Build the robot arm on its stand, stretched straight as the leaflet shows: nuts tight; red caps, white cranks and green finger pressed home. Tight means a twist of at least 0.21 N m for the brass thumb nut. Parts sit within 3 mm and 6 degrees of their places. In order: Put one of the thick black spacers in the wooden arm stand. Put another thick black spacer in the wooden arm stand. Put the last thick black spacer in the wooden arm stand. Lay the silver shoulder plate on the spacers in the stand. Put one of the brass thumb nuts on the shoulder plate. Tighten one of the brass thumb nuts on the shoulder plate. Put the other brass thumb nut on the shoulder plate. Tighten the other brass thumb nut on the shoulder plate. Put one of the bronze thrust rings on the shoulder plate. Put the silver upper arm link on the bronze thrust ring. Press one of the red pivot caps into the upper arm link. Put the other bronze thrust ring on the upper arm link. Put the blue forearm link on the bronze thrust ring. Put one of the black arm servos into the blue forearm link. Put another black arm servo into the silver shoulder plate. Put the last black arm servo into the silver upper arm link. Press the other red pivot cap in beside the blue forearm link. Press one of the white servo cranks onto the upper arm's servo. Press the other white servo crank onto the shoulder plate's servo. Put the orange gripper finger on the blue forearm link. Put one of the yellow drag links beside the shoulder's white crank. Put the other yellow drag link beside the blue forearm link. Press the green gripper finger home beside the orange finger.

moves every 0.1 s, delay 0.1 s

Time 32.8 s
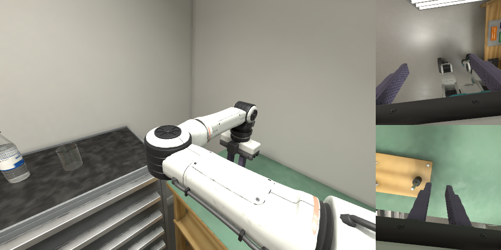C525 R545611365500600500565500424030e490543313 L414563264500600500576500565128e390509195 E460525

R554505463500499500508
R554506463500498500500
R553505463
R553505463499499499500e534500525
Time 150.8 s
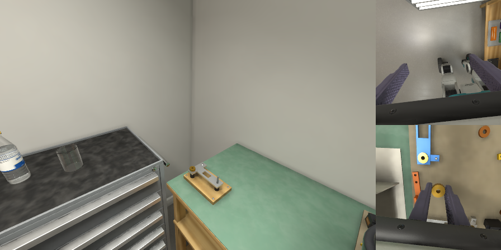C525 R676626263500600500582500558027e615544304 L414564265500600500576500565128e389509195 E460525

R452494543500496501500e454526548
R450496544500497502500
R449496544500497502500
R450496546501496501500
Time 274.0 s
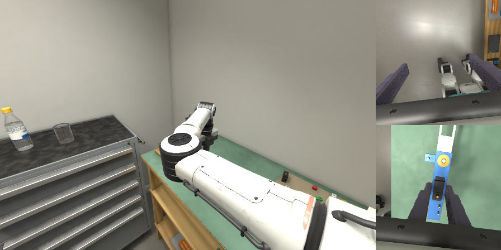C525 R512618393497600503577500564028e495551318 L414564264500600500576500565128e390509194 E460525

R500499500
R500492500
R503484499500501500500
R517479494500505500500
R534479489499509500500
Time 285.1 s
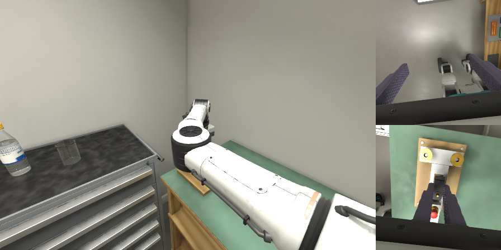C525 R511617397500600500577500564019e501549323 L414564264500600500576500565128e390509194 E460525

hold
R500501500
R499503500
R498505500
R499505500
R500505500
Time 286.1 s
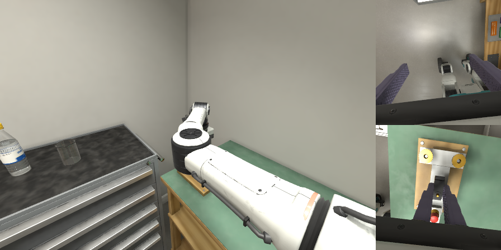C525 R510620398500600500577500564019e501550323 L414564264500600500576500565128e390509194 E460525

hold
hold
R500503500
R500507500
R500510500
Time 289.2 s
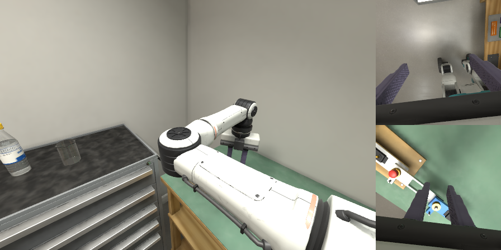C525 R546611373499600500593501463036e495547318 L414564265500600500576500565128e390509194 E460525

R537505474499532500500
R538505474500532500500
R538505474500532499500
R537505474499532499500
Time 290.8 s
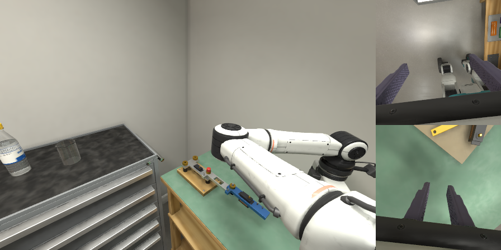C525 R599623337500600500463500407036e524552336 L414564264500600500576500565128e389509194 E460525

R500500500
hold
hold
B495500500
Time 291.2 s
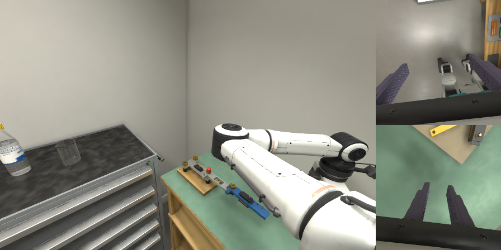C525 R600623337499600500462500407036e525553336 L414564264500600500576500565128e390509194 E460525

B484500500
B469500500
B455500500
B447500499
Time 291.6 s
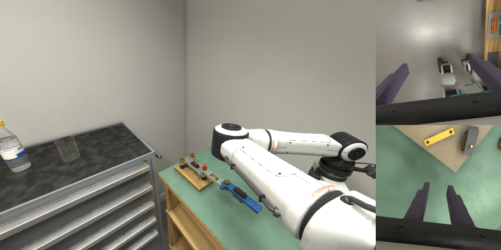C525 R600623337500600500462500407036e523553337 L414564264500600499576500565128e388509196 E460525

B447500499
B453500500
B463500500
B478500500
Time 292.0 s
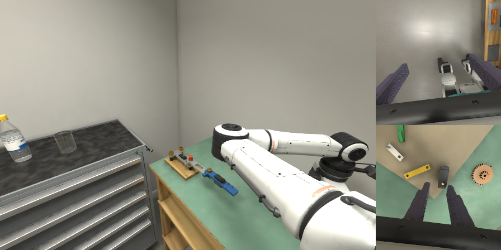C525 R599623337499600500462500407036e523553338 L414564265500600500576500565128e388509196 E460525

hold
hold
hold
R500500500
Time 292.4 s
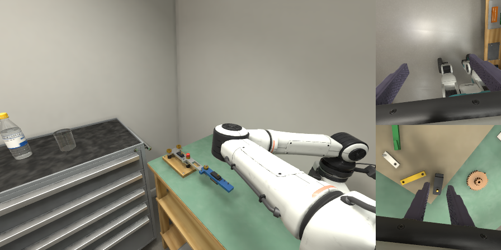C525 R600623337499600500462500407036e525553335 L414564264500600500576500565128e390509194 E460525

hold
hold
hold
R500504500
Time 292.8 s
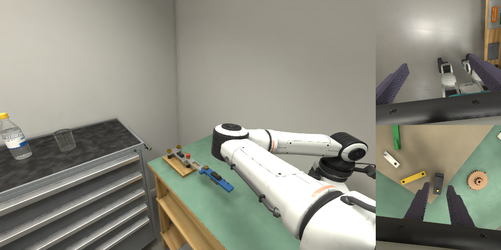C525 R599623337500600500462500407036e525553336 L414564264500600500576500565128e390509194 E460525

R500509500
R500514500
R499516500
R500512500
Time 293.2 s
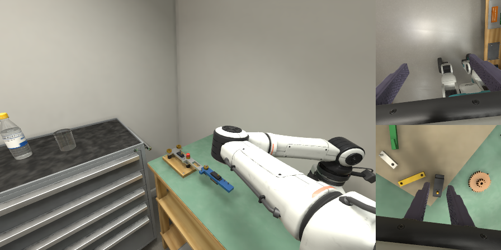C525 R599628337499600500462500407036e525554336 L414564264500600500576500565128e390509194 E460525

R500507500
R500503500
hold
hold
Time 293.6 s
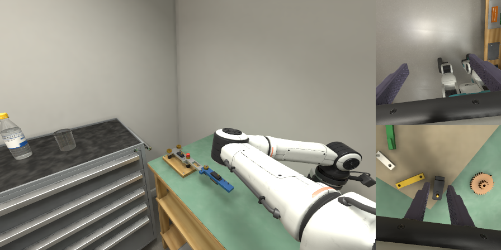C525 R599631337499600500462500407036e525556336 L414564264500600500576500565128e390509194 E460525

R500500500500500500464
hold
hold
hold
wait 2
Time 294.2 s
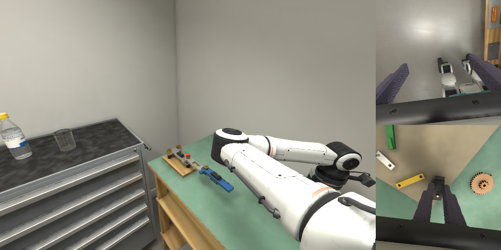C525 R599631337499600500462500407019e525556335 L414564264500600500576500565128e390509194 E460525

R500496500
R500489500
R500484499
R500482499
R500487500
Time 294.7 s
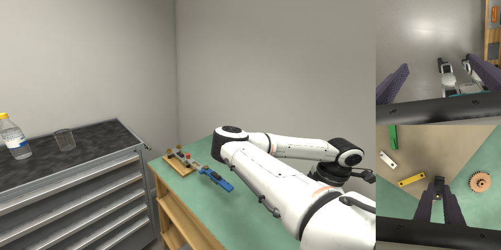C525 R599627337500600500462500407019e525554336 L414564264500600500576500565128e390509194 E460525

hold
R500499501
hold
hold
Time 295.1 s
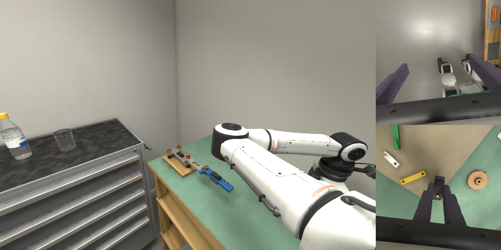C525 R599623337499600500462500407019e525552336 L414564264500600500576500565128e390509194 E460525

hold
hold
hold
R499500500
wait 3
R496497504500496500500
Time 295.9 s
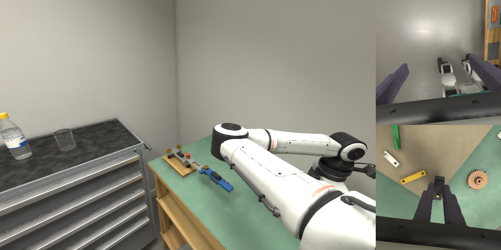C525 R599623337500600500462500407019e524552336 L414564264500600500576500565128e390509194 E460525

R489494508500490500500
R479490515500482500500
R470487521500476500500
R464485525500470500500
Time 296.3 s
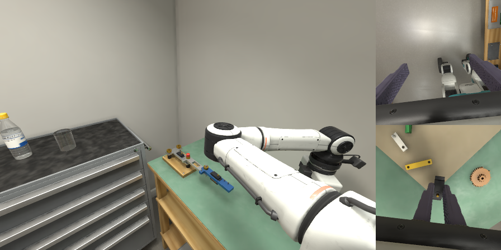C525 R592620342500600500481500402019e519551334 L414564264500600500576500565128e390509194 E460525

R460485527500467501500
R459485529501466501500
R460484529501466500500
R459484528501466500500
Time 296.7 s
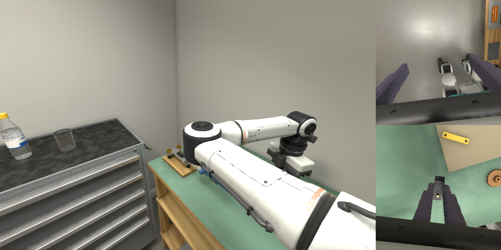C525 R575613354500600500531500405019e507548327 L414564264500600500576500565128e390509194 E460525

R459484528500466501500
R460485529500466501500
R460485529501466501500
R459485528501466501500
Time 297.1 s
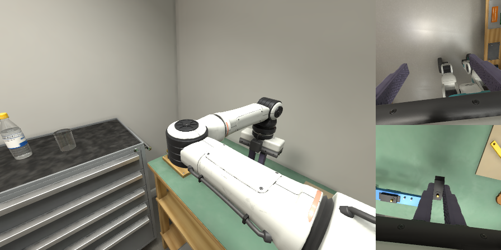C525 R557606366499600500575500433019e498544321 L414564264500600500576500565128e390509194 E460525

R459485529501467500500
R459487529501467500500
R460491529501466501500
R460494529502466501500
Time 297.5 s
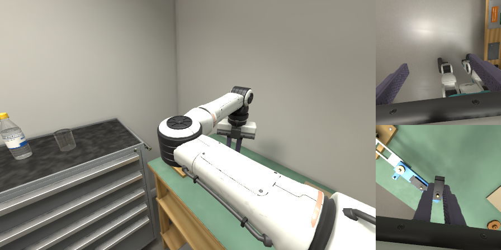C525 R539600379500600500598500479019e495541318 L414564264500600500576500565128e390509194 E460525

R459497529502466501500
R459502529501466501500
R460507528501467500500
R464513526502470500500
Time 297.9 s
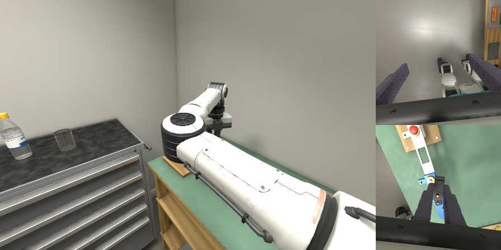C525 R520600391499600500595501531019e496540319 L414564265500600500576500565128e390509194 E460525

R469518523502474501500
R478522517501481501500
R487524510501489501500
R494519505501495501500
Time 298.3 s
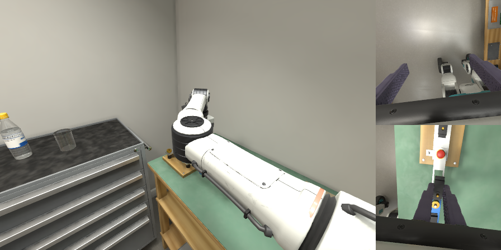C525 R508608399499600501578500562019e501543323 L414564264500600500576500565128e390509194 E460525

R499512502
R501506500
hold
R500500500
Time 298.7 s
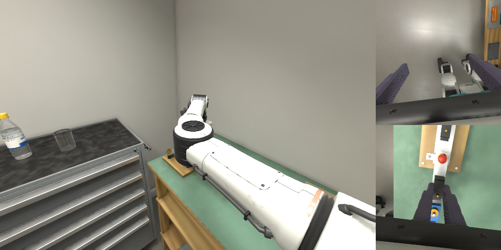C525 R507613400498600502577500564019e501546324 L414564264500600500576500565128e390509194 E460525

R500500500
hold
R500502499
R500504499
R500505500
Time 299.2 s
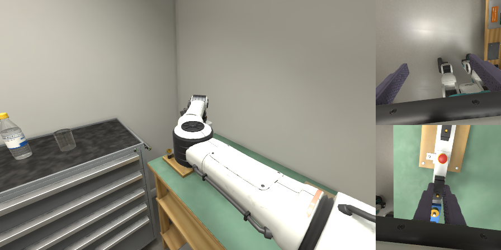C525 R507614400498600502577500564019e501546324 L414564264500600500576500565128e390509194 E460525

R500505500
R500505500
R500505500
hold
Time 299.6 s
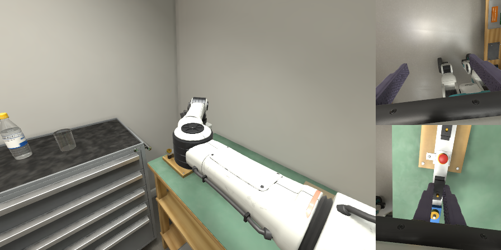C525 R507616400498600502577500564019e501547324 L414564264500600500576500565128e390509194 E460525

hold
hold
R500503500
R499507500
R499509500
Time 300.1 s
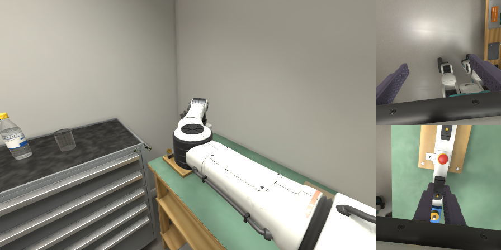C525 R507617400498600502577500564019e501548324 L414564265500600500576500565128e390509194 E460525

R500508500
R500507500
R500505500
hold
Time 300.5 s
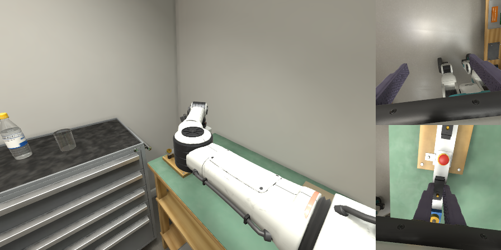C525 R507620400498600502577500564019e502550324 L414564264500600500576500565128e390509194 E460525

hold
hold
R500500500500500500510
R500500500500500500509
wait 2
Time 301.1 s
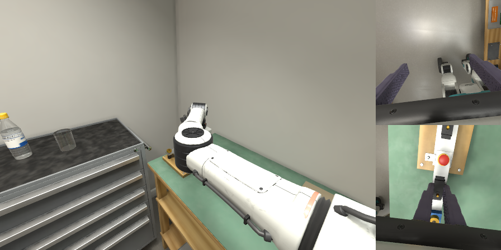C525 R507621400498600502577500564022e502550324 L414564264500600500576500565128e390509194 E460525

R500496500
R500488500
R508479498500498500500
R523473494500496500500
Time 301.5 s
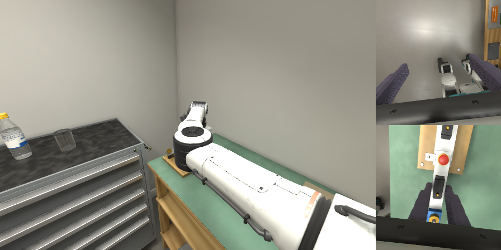C525 R507619400498600502577500564028e501549324 L414564264500600500576500565128e390509194 E460525

R539474490500493500500
R551481486499491499500
R559492484499490499500
R562502483500489499500
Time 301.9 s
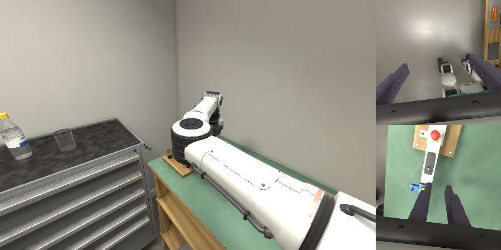C525 R523608396498600502570500571028e501544323 L414564265500600500576500565128e390509195 E460525

R563507483500488499506
R562509483499488499500e519509512
R562509483499489499500
R562508483499489499500
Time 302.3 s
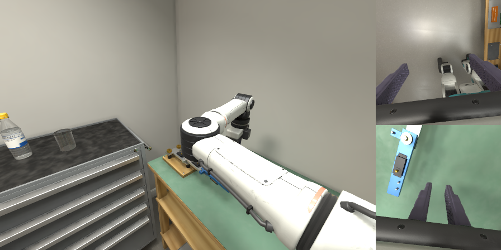C525 R550610389498600502557500582029e507546328 L414564265500600500576500565128e390509194 E460525

R563508483500489499500
R563509483500489499500
R562509483500489499500
R562508483500489499500
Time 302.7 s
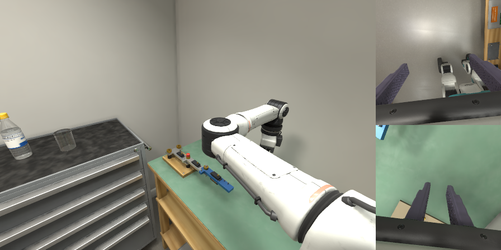C525 R578614382499600501542499591034e520548334 L414564265500600500576500565128e390509194 E460525

R562508483499489499500
R562508483499489499500
R562508483500489499500
R562508483501489499500
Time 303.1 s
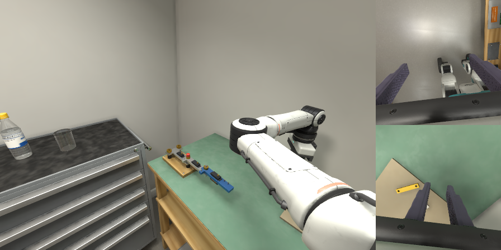C525 R605618375499600500526500596034e539550339 L414564264500600500576500565128e390509194 E460525

R562509483500489499500
R561509484500489499500
R558509485500489499500
R552510486501491500500
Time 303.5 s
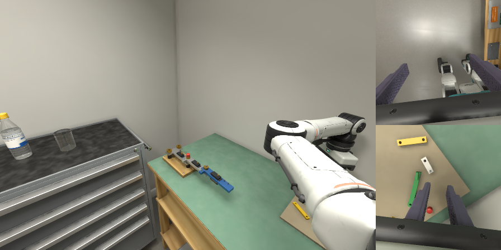C525 R633622368500600500510500600034e564552338 L414564264500600500576500565128e390509194 E460525

R541513489501493500500
R528517493500495499500
R516518497500497499500
R506514499
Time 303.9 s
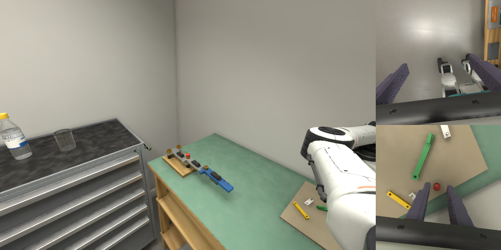C525 R651628363499600500498500600034e583553332 L414564265500600500576500565128e389509194 E460525

R501508500
hold
hold
hold
